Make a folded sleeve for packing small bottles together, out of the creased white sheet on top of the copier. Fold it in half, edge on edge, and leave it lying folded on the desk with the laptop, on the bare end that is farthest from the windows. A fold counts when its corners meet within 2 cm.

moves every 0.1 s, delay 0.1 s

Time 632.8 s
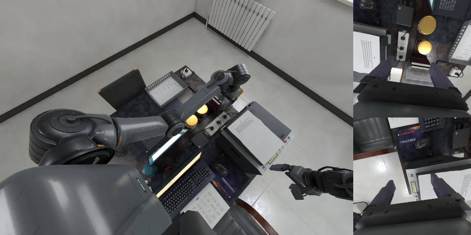C569 R623655230500600499437501578094e600558167 L567654333500600500437500577094e494624288 E550569

hold
B500500506
B500500520
B500500537
B500500551
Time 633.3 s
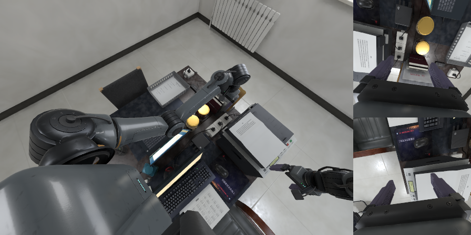C569 R623655230500600499437501578094e600558167 L567654333500600500437500577094e494624288 E550569

B500500558
B500500558
B500500550
B500500535
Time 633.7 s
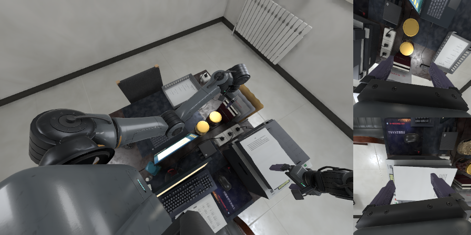C569 R623655230500600499437501577094e600558167 L567654333500600500437500577094e494624288 E550569

B500500516
hold
hold
hold
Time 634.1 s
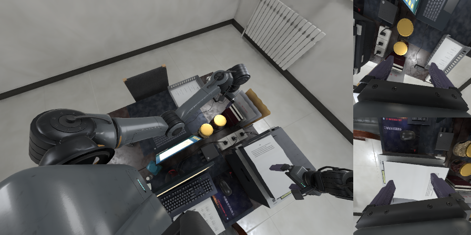C569 R623655230500600499437501578094e600558167 L567654333500600500437500577094e494624288 E550569

hold
R505503504500505500500 L500500500
R511505508500511500500
R513506510500513500500
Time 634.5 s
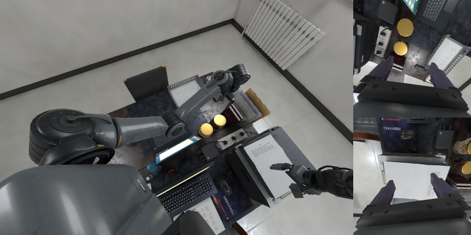C569 R625656232500600499443501582094e600559169 L567654333500600500437500577094e494624288 E550569

R513506509501513500500
R513506509501513500500
R512506509500512500500
R507504506500507500500
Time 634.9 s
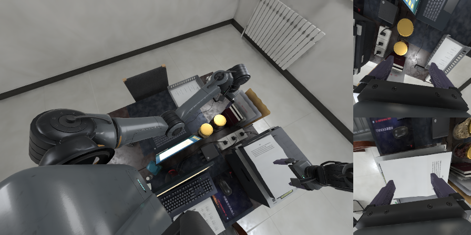C569 R631659236500600500460500592094e600562175 L567654333500600500437500577094e494624288 E550569

hold
hold
hold
R508514506
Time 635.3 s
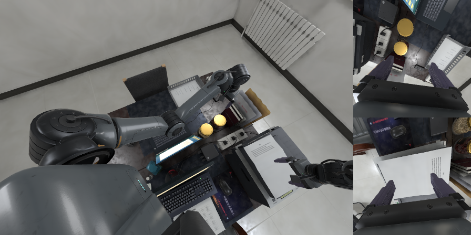C569 R631659236500600500462500593094e600563176 L567654333500600500437500577094e494624288 E550569

R516529512
R518536514
R518535514
R514532511
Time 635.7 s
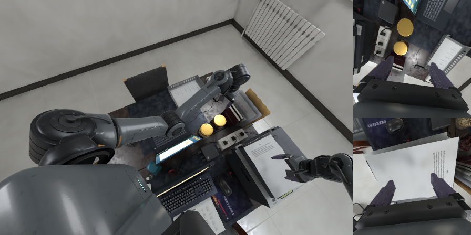C569 R639673242499600500462500593094e597573189 L567654333500600500437500577094e494624288 E550569

R509529507
R505524503
R502519501
R501514500500500499500
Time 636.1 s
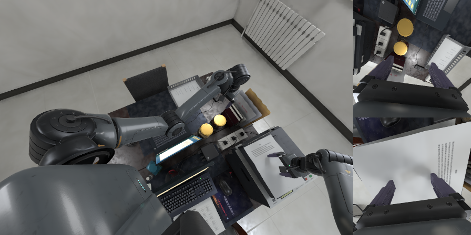C569 R641684244499600500462500593094e593581197 L567654333500600500437500577094e494624288 E550569

R500509500
R500507500
R500506500e499500502
hold
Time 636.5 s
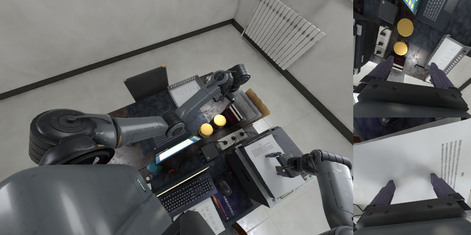C569 R642687244500600499462501593094e592583199 L567654333500600500437500577094e494624288 E550569

R499504500
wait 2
R499504500501500500490
R499503500501500500490
R499504500501500500490
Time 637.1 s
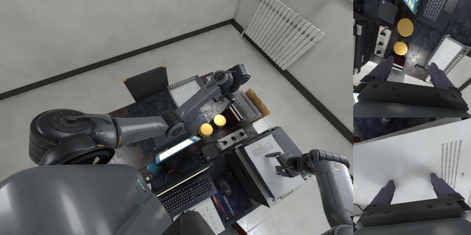C569 R642687244500600500462501593094e592582199 L567654333500600500437500577094e494624288 E550569

hold
hold
R498504500501500501490
R498504500501500500490
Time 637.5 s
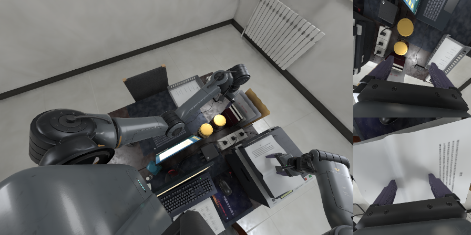C569 R642687244501600500462501593084e592582199 L567654333500600500437500577094e494624288 E550569

R498504500501500500490
hold
R498504500500500501490
R498504500500500501490
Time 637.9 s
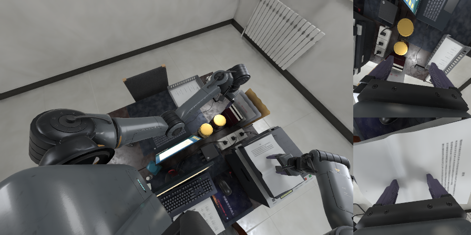C569 R642687244501600500462501593068e592583199 L567654333500600500437500577094e494624288 E550569

R498504499501500500490
R498504499501500500490
R499504499500500500490
R498505500500500501490
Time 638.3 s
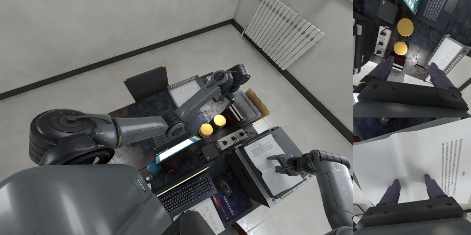C569 R642687244501600500462500593056e592582199 L567654333500600500437500577094e494624288 E550569

R498504500501500501490
hold
hold
R498505499500500500510
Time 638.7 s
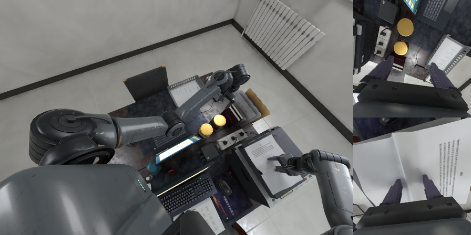C569 R642687244500600500462500593047e592583199 L567654333500600500437500577094e494624288 E550569

R498506499500500500533
hold
hold
hold
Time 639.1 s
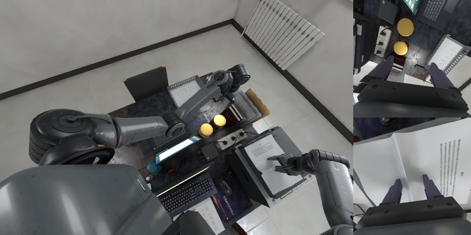C569 R642687244501600500462500593070e592583199 L567654333500600500437500577094e494624288 E550569

hold
hold
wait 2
R498498497
R498491498500500500490
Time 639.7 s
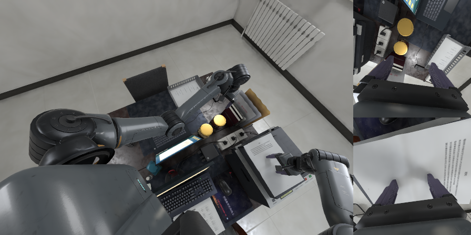C569 R642687244500600499462501593078e592582198 L567654333500600500437500577094e494624288 E550569

R499489503
R498491508
hold
R499499501
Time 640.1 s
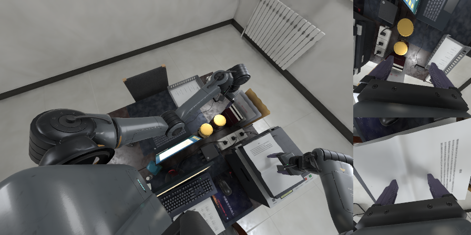C569 R641683245501600500462500593068e593580198 L567654333500600500437500577094e494624288 E550569

hold
hold
hold
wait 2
R501500498 B500501501
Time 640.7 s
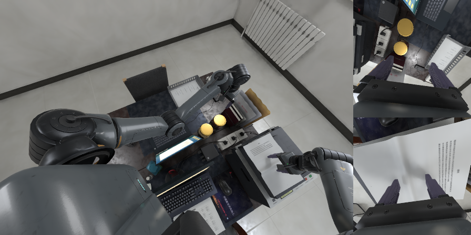C569 R641683245501600500462501593068e593580198 L567654333500600500437500577094e494624288 E550569

R502500495 B500502502
R502500494500501500500 B501502503
R502500492 B501503504
R503500490500501500500 B501504505
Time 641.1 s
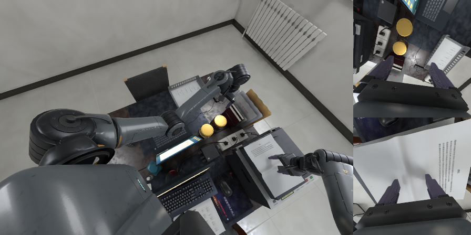C569 R642683243501600500463501593068e594579195 L567654333500600500437500577094e494624288 E550569

R503501488 B501505506
R504501486500501500500 B502506507
R505499484500502500500 B502507508
R506499482500502500500 B502508509
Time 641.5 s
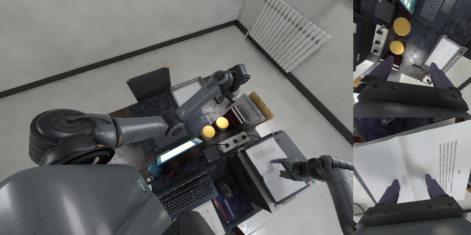C569 R643683236501600500465501594068e596579190 L567654333500600500437500577094e494624288 E550569

R505500480500502500500 B502508510
R505501479500502500500 B503508511
R506500477500503500500 B503509512
R506500475500503500500 B503511513
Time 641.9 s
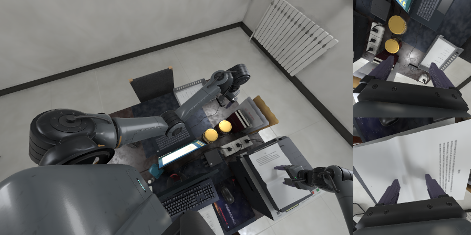C569 R646683227501600500468501595068e598578182 L567654333500600500437500577094e494624288 E550569

R505500473500503500500e505493479 B504511514
R505500472500503500500 B504511514
R507499470500503500500 B504512515
R505500467500503501500 B505513515
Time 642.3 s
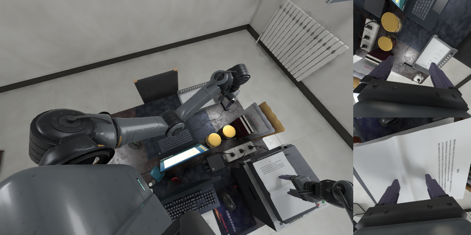C569 R648683214501600499473501596068e600575171 L567654333500600500437500577094e494624288 E550569

R504500467500503501500 B505513516
R505500466500503500500 B505513517
R504500464500503500500 B506514518
R503500463500503500500 B506514518
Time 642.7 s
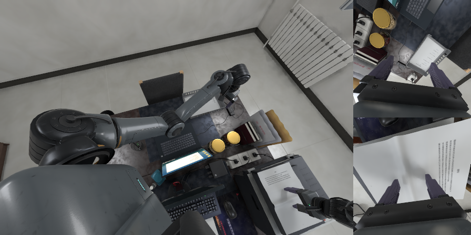C569 R650683199500600499477501597068e600575160 L567654333500600500437500577094e494624288 E550569

R504500463500504500500 B506514518
R502500461500504500500 B507515518
R501500461500504500500 B507515519
R501500461500504500500e494494474 B507515519
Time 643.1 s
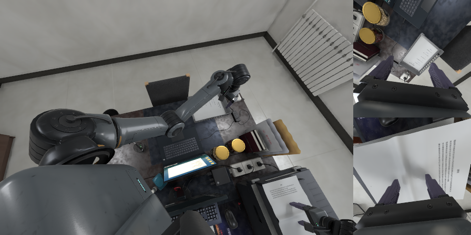C569 R650683182500600500483500599068e598574147 L567654333500600500437500577094e494624288 E550569

R500500459500504500500 B508515520
R499500459500503500500 B508515520
R498500459500504500500 B508515520
R497500458500504500500 B508515520
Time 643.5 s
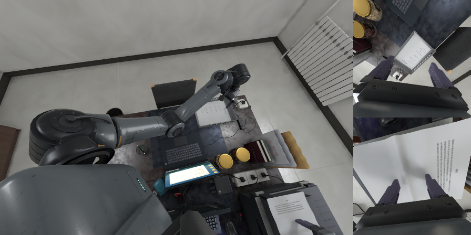C569 R650682164500600500489500599068e594572135 L567654333500600500437500577094e494624288 E550569

R496500458500504500500 B508515520
R496500459500504500500 B508515519
R495501459499504500500 B508515519
R494500459499504500500 B508515520
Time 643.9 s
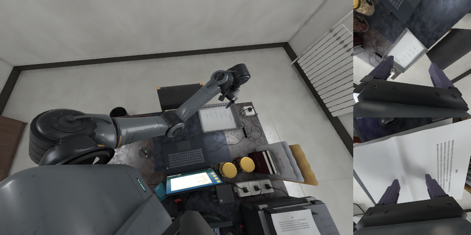C569 R647683146500600500495501600068e589572125 L567654333500600500437500577094e494624288 E550569

R493500460500504500500 B508515520
R492500460500503500500 B508514519
R492500461500503500500 B507514518
R492500463500504500500 B507514518
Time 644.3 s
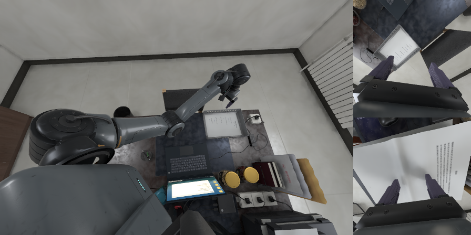C569 R644683128500600500500500600068e583572116 L567654333500600500437500577094e494624288 E550569

R490500464500504500500 B507514518
R490500465500503500500 B507513518
R490500465500503500500 B507513517
R490500467500503500500 B507512516
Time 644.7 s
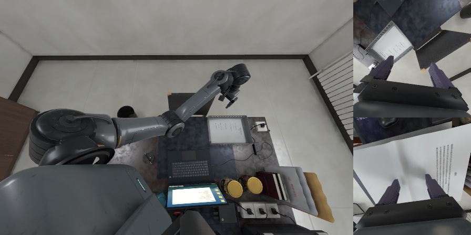C569 R639683113500600500505500600068e577571109 L567654333500600500437500577094e494624288 E550569

R489500469500503500500 B507512515
R490500470500503500500 B506511515
R490500472500503500500 B506511514
R491500473499503500500 B505510514
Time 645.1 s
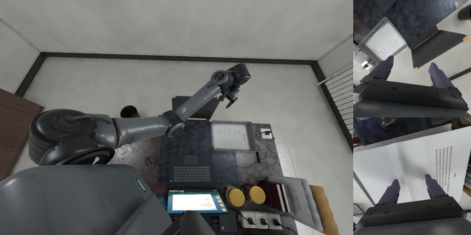C569 R634683100500600500510500600068e573571104 L567654333500600500437500577094e494624288 E550569

R492500475500503500500 B505510513
R493500477500502500500 B505509512
R493500478500502500500 B505508511
R494500481500502500500 B504508510
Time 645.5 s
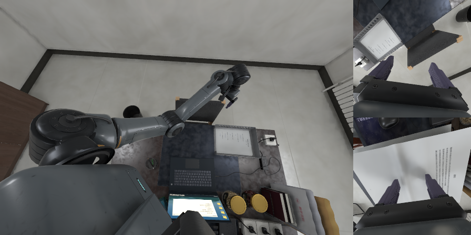C569 R631683089500600500514500599068e570570102 L567654333500600500437500577094e494624288 E550569

R494500482 B504507509
R494500484500501500500 B503506508
R496499486500502500500 B503505507
R496500487 B503505506
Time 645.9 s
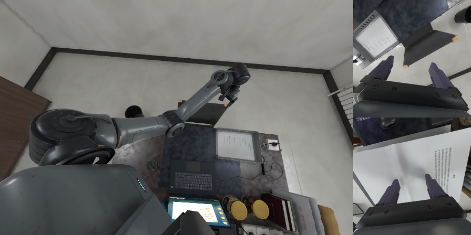C569 R629683082500600500516500599068e569570101 L567654333500600500437500577094e494623288 E550569

R497500490500501500500 B502504505
R497500492 B501503504
R497500493 B501503503
R498500496 B501502502
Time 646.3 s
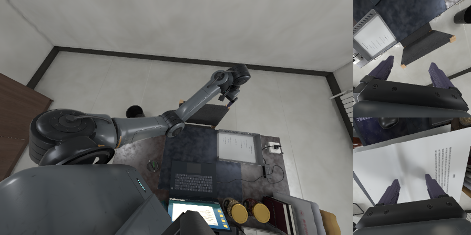C569 R627683078500600500517500599068e568570100 L567654333500600500437500577094e494623288 E550569

R500500499
hold
hold
R500500501500501500500
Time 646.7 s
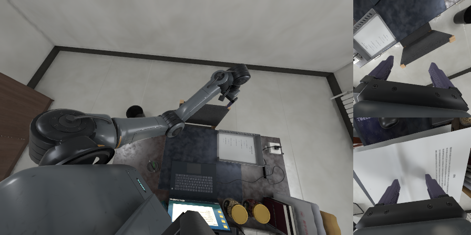C569 R627683078500600500517500599068e568570100 L567654333500600500437500577094e494623288 E550569

R500500500
hold
hold
hold
R506496500500500500468
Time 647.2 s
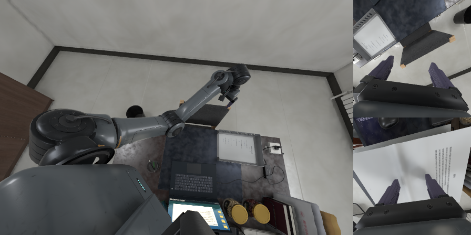C569 R627683078500600500518500598068e568570100 L567654333500600500437500577094e494623288 E550569

R510493501
R508495501
R503500500
R500508500
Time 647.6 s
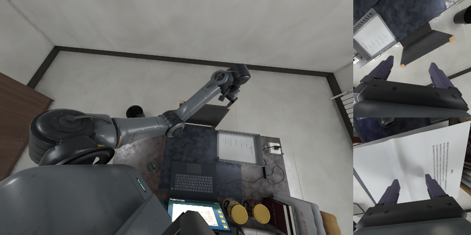C569 R630681078500600500518500598057e570571102 L567654333500600500437500577094e494624288 E550569

R500513500
R500513500
R500511500
R500508500
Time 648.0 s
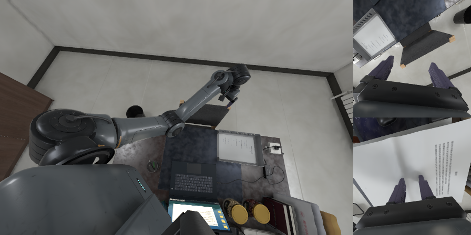C569 R630686078500600500518500598036e573572104 L567654333500600500437500577094e494623288 E550569

R500506500
hold
hold
R500504506
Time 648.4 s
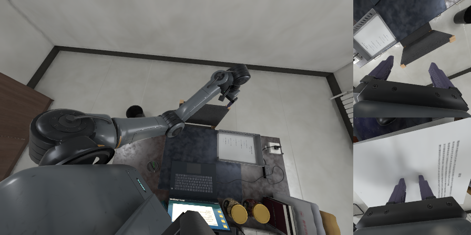C569 R630687078500600500518500598036e573573105 L567654333500600500437500577094e494624288 E550569

R501504513
R502504524500499500500
R504504533500498500500
R505504539
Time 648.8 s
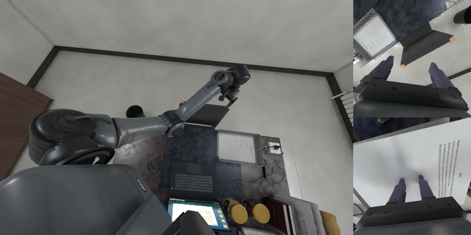C569 R631687084500600500517501598035e573572105 L567654333500600500437500577094e494623288 E550569

R505504543500499500500
R505504544500498500500
R505504542
R505504537
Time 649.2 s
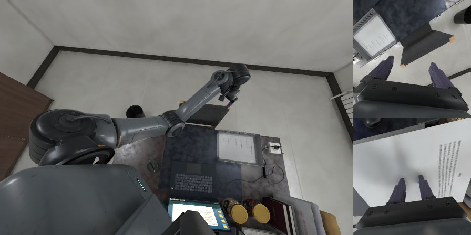C569 R634687101500600499515501599036e574572106 L567654333500600500437500577094e494624288 E550569

R504504532500499500500
R502504524
R501504516
R499504508
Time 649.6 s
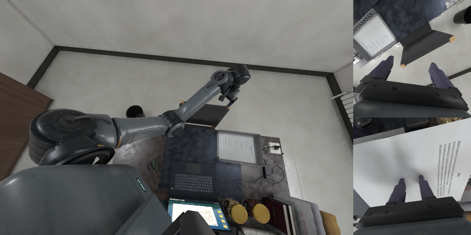C569 R636687112500600499514501599036e577572108 L567654333500600500437500577094e494624288 E550569

hold
hold
hold
R499505503495500501500
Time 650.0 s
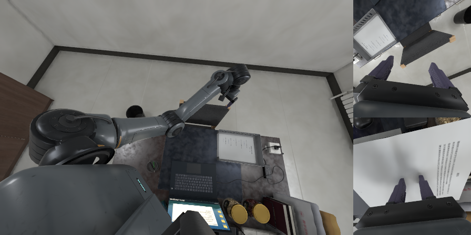C569 R636687113500600498514502599036e577572108 L567654333500600500437500577094e494623288 E550569

R499506502488500502500
R498507502484499502500
R498508502483499502500
R498508501483500502500
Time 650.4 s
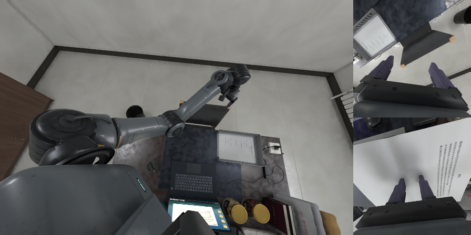C569 R636688113497597476514524596037e583574116 L567654333500600500437500577094e494624288 E550569

R498508501483500502500
R498508501482500502500
R498508500482500502500
R498508500483500503500
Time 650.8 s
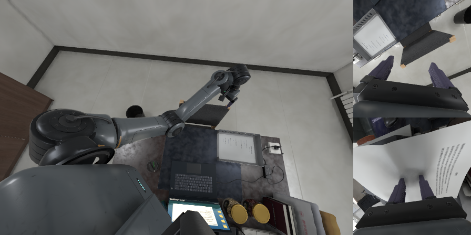C569 R636689113493586450512550585037e590579129 L567654333500600500437500577094e494624288 E550569

R498508500483500503500
R498508500485500502500
R498507500488499501500
R498507500494499501500
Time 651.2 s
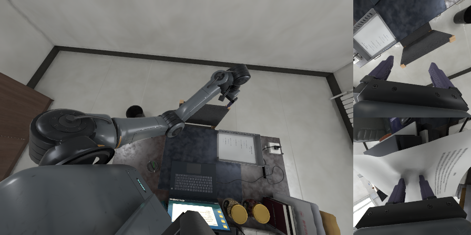C569 R636690112490571431510570571037e594588145 L567654333500600500437500577094e494624288 E550569

R498506501499500500500
hold
hold
R498504502510500499500
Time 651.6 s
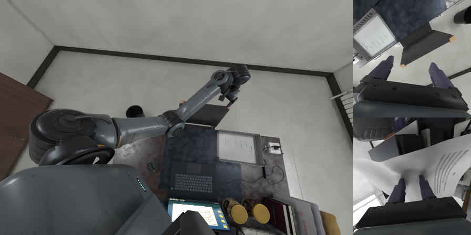C569 R636690112490570429510572569038e594590147 L567654333500600500437500577094e494624288 E550569

R498503503517500498500
R499502503520500498500
R499502503520500498500
R499501503521500497500
